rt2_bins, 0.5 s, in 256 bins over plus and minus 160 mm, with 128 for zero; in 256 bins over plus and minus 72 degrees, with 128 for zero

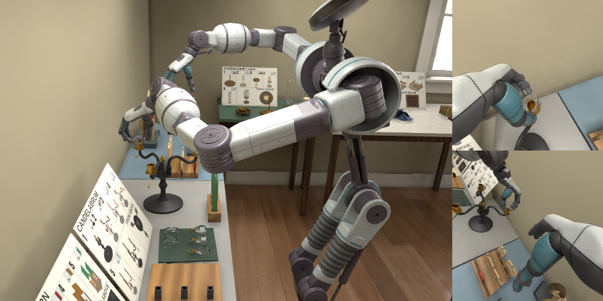R 623 -489 1171, -1 0 -100, 85 53 0, 119, tips 21 -14 152, 30 130 154, 6 130 154. L 781 -203 1043, -2 -22 -98, -100 -4 3, 50, tips 21 -20 153, 34 -90 155, 9 -90 155. Base. Camera 564 1438 1653, -8 -92 -37, -100 7 4

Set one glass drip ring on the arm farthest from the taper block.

0 128 128 128 128 128 128 0 128 128 128 128 128 128 128 128 128 129 123 121 138 127 128 180 128 128 128 128 128 128 128 128 128 128 128 128
